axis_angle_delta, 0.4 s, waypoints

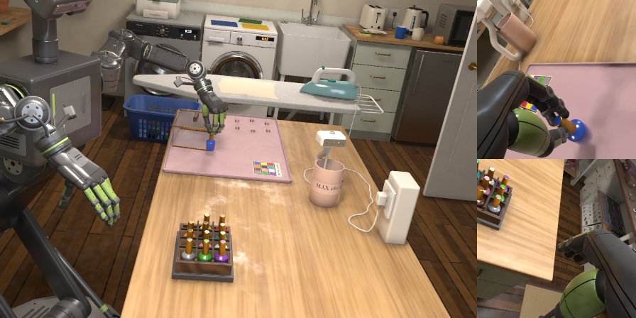R 386 -312 1058, 1 0 -100, 99 15 1, 96, tips 15 -12 123, 21 106 124, 4 106 125, -13 107 122, -28 104 102. L 298 508 946, 7 -3 -100, -93 37 -8, 6, tips 15 -36 124, 24 -58 126, 6 -57 124, -10 -41 58, -22 -41 53. Base. Camera 969 -1081 1626, -30 86 -41, 92 38 11

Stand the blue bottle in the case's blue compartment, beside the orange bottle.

right position: 0.0 0.0 0.0; rotation: 0.83 0.56 0.00 0.3; thumb: 0.0 0.0 0.0
left position: 0.2 -0.4 1.8; rotation: 0.04 -0.04 -1.00 0.5; gripper: 0.0; thumb: 0.2 -0.8 -0.2; index: -0.2 0.7 -0.3; middle: 0.0 0.2 0.0; ring: 0.0 -0.2 -0.2; little: 0.0 -0.1 -0.2
base: 0.0 0.0 0.0
